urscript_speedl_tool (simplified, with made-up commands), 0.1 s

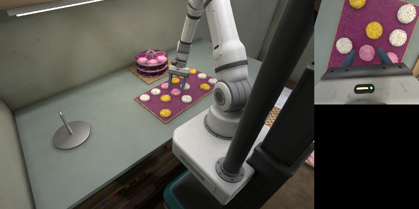R 84 619 833, -19 91 -38, -89 0 45, 68. Base. Camera 1469, -3 67 74, 100 4 0

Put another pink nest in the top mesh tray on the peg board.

speedl(in_tool([-0.025, 0.001, 0.051, 0.00, 0.00, 0.00]), a=5)
rq_move(103)
set_base([0.000, 0.000, 0.00])
